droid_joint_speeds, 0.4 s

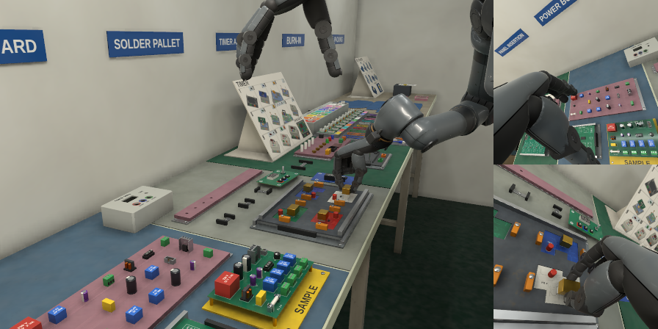R joints -22 39 -37 133 -22 -91 92, 352 -259 47, 2 0 -100, 67 -74 2, 5, tips 16 30 123, 25 59 125, 6 45 63, -14 42 56. L joints 54 64 -37 132 57 -95 68, 533 142 363, 0 0 -100, -100 0 0, 96, tips 17 13 122, 29 -106 123, 6 -107 125, -18 -107 121. Torso joints 708. Base. Camera 577 710 401, 3 -95 -30, -100 -3 -1

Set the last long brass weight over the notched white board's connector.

[0.00, -0.01, 0.00, -0.05, 0.00, 0.04, 0.02, 1.00, 0.000, 0.000, 0.000, 0.000, 0.000, 0.000, 0.000, 0.000, 0.000, 0.000, 0.000, 0.000, 0.00, -0.01, -0.01, -0.01, 0.00, 0.00, 0.00, 0.00, 0.000, 0.000, 0.000, 0.000, 0.000, 0.000, 0.000, 0.000, 0.000, 0.000, 0.000, 0.000, 0.000, 0.000, 0.000, 0.000]
